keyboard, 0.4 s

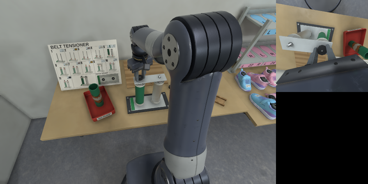R 11 489 491, 0 100 0, -83 0 -55, 30. Base. Head -8 51. Camera 729, 0 78 63, 100 0 0

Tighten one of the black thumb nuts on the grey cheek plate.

> e1 x10
